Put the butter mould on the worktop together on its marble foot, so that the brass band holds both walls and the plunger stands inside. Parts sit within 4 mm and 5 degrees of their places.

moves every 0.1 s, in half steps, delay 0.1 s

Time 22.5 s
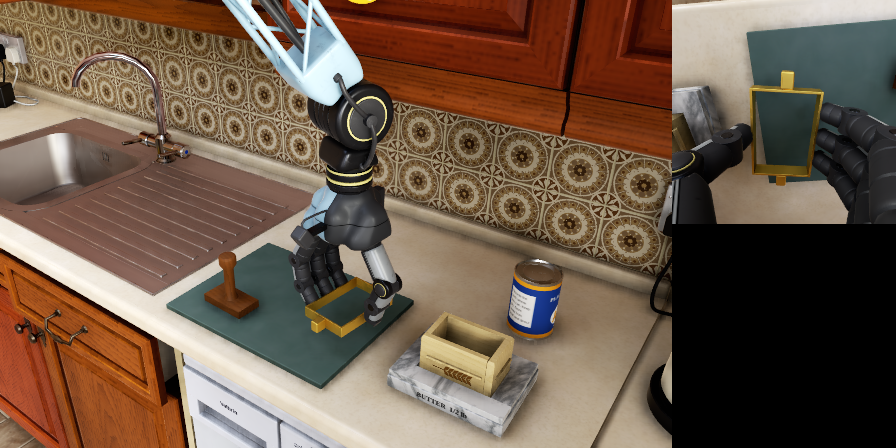C528 R505631437500600500432500573066t500454676i530544678m500544678r470544678e436475400

R542450473499558502500
R547460468499558502500
R552470467500558500500e504506507
R557480465500558500500e509514511
R559488463500558500500
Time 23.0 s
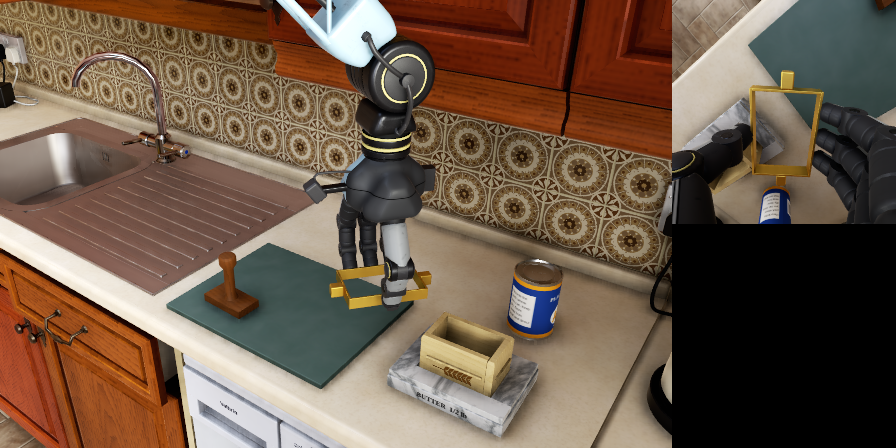C528 R516618430499600500481500598066t500454676i530544678m500544678r470544678e434473401

R560498460500558500500
R558504459498558499500
R558508461499556498500
R554514466501550498500
R552518467500544500500
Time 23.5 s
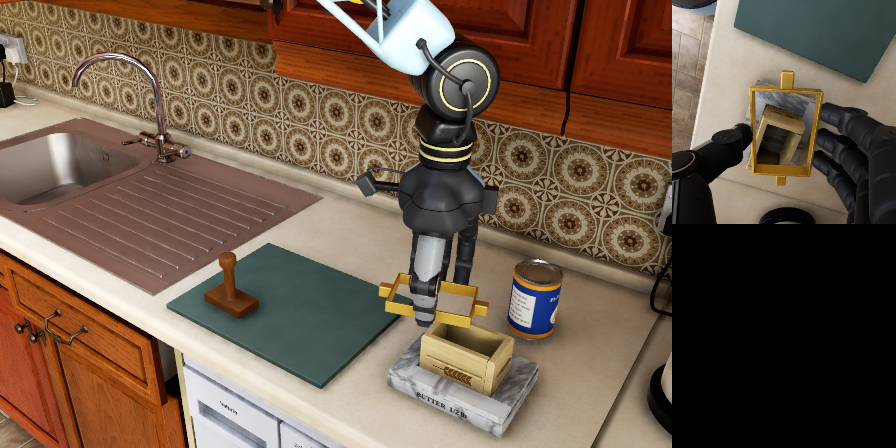C528 R532618420499600500536501593066t500454676i530544678m500544678r470544678e440480402

R539522474500528500500
R526522483501512498500
R511512491501504498500
hold
hold
